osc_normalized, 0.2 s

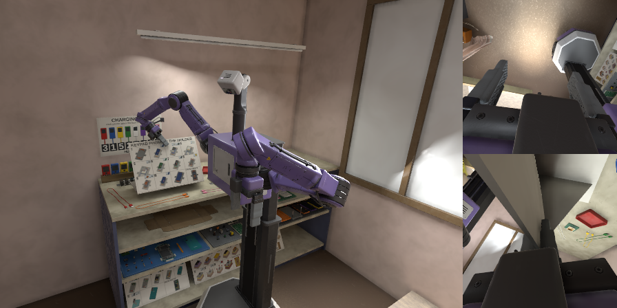R 220 -573 278, -53 42 -73, 2 -86 -51, 7. L 308 462 349, 0 0 -100, 0 -100 0, 94. Base. Camera 712 1050 753, -49 -82 -30, -86 50 4

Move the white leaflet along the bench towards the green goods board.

[-0.131, -0.008, 0.058, 0.000, 0.000, 0.000, 0.99, 0.000, 0.000, 0.000, 0.000, 0.000, 0.000, -1.00, 0.000, 0.000, 0.000]
